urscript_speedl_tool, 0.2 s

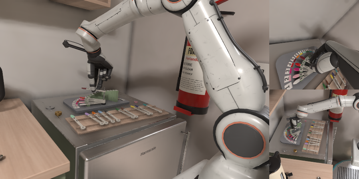R -180 226 879, 0 100 0, 22 0 97, 5, tips 21 53 177, 34 79 178, 9 80 178, -15 61 79, -31 60 72. Base. Camera 321, 3 24 97, 99 -11 0

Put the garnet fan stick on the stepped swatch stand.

speedl(in_tool([0.001, 0.004, 0.027, 0.00, 0.00, 0.00]), a=5)
rq_move(255)
set_thumb([0.000, 0.000, 0.000])
set_index([0.000, 0.000, 0.000])
set_middle([0.000, 0.000, 0.000])
set_ring([0.000, 0.000, 0.000])
set_little([0.000, 0.000, 0.000])
set_base([0.000, 0.000, 0.00])
